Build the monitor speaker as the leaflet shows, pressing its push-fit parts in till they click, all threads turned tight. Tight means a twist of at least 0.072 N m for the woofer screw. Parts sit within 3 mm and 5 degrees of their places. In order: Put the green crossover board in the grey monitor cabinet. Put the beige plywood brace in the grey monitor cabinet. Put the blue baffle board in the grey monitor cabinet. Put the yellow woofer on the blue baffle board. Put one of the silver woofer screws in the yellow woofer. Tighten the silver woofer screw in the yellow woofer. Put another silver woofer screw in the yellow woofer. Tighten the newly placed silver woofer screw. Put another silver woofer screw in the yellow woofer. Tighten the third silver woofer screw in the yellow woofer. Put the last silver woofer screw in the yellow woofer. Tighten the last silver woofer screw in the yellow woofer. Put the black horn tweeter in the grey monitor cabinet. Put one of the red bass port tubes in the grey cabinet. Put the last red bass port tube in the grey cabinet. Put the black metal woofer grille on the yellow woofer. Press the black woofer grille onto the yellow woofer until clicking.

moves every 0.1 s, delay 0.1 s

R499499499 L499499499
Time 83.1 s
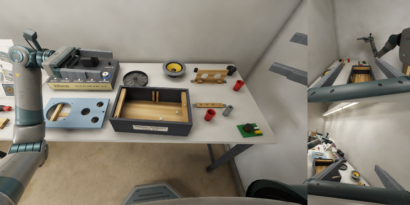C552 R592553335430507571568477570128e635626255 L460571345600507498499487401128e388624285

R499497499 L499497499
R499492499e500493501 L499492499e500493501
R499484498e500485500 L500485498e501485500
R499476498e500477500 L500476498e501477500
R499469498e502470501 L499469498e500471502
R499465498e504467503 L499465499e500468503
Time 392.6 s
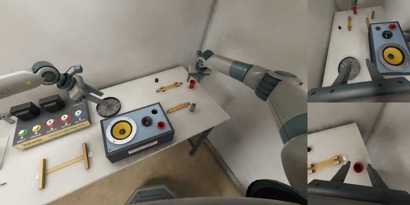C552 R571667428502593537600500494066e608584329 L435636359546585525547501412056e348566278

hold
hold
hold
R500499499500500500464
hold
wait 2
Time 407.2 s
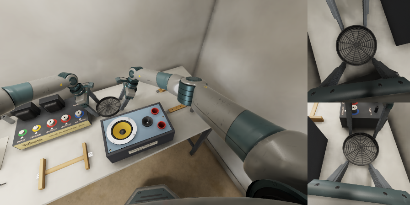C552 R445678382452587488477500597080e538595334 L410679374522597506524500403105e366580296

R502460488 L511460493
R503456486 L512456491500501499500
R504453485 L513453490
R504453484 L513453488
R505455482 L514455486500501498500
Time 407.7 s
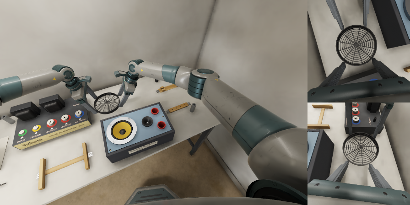C552 R447664379452587489477500597080e548588338 L412665371522597506523500403105e362573294

R507458479499500502500 L516457483
R510462475 L519462479
R513467470 L522467475500501498500e491484492
R516474466500500501500 L525473470
R518480462 L527479467500502498500
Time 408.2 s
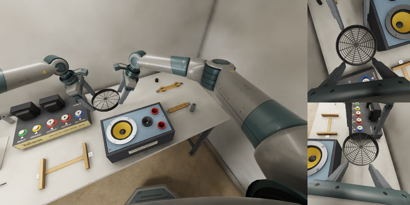C552 R451649373452587489478500598080e560581342 L416650364522597505523500403105e357565290

R520486459499501501500 L528485464
R521490457 L529490462
R521494456 L530494461
R522496456499500502500e532501495 L531496460500501498500
R522498456e531499495 L531497460500502498500
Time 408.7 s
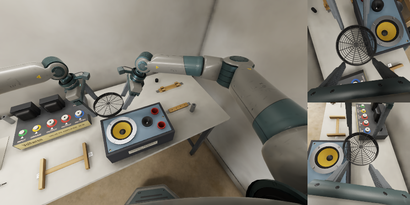C552 R460644359452587491480500598080e574578341 L425645351522597505521500402105e353563286

R522498455499500502500e530501494 L531498460
R522498455 L531498460
R522499455499500501500 L531499460500502498500
R521501456499500501500 L530500460e502504501
R521503457 L530502461e502504502
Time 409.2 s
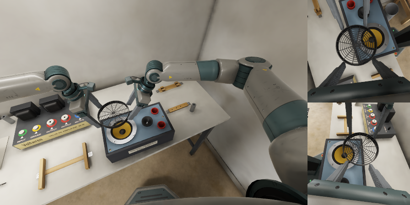C552 R470643343452587491481499598080e586578339 L434644336522597505520500402105e352563284

R519504460499500502500 L528503464
R517504464 L525504468500502498500
R512504472 L521503476
R507502479 L516502483
R503501486 L511501490
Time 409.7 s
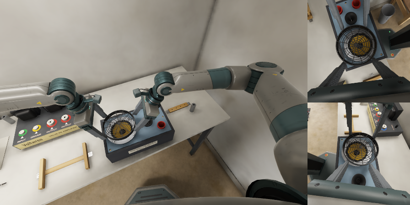C552 R478645330451587492482500598080e595581336 L442646323522597504519500402105e352565284

L508499494
hold
R497499496500499501500
hold
hold
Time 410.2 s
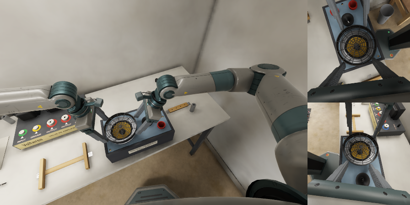C552 R479646327452587492483500598080e597581335 L444647320522597504518500402105e352566285

L505498500
hold
R496500497 L505500500
R496502497 L505501500
R496505497500499502500 L505504500501501499500
R496507497 L505505500
R496507497 L505505500
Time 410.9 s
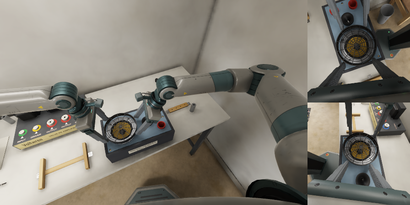C552 R479647327452587492483500598080e597582335 L444648320522597504518500402105e352567285

L505503500
R496502497
L505500499
hold
hold
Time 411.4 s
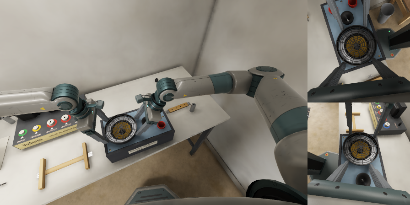C552 R479649327452587492483500598080e597583334 L444650320522598504518500402105e353568285

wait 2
L505499499
R496500497 L506500499
R496501497 L506502499
R496503497 L506504499
R496504497 L505504499
R496504497 L505504499
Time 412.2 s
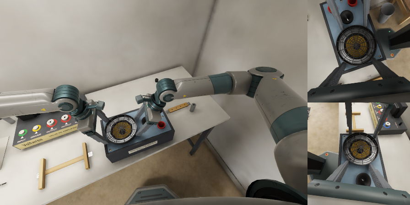C552 R479650327452587492482500598080e597584334 L444651320522598504519500402105e353568285

R496503497
L506501500
hold
hold
R498499497500499501506 L504499499500500498505
